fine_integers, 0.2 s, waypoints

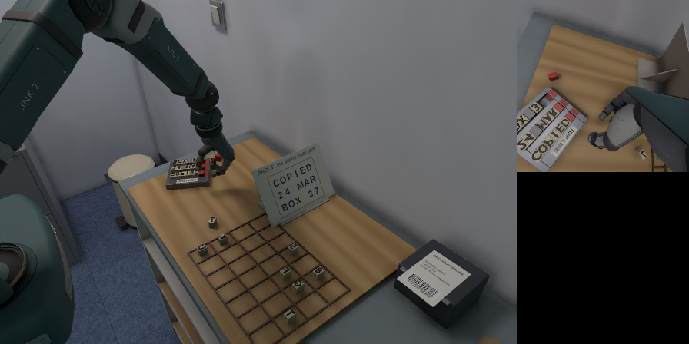R 529 294 81, -44 36 -82, 73 -40 -56, 17, tips 16 24 124, 16 69 125, 6 44 74. Base. Camera 207 -482 655, 43 69 -58, 82 -57 -6
52863,29383,8114,-22279,-12705,2829,1694,1559,2441,12429,1555,6869,12501,627,4401,7380,0,0,0

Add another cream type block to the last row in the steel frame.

52003,26547,8048,-24211,-6796,2902,1667,1546,2478,12422,1541,6885,12498,618,4387,7303,2,0,-4
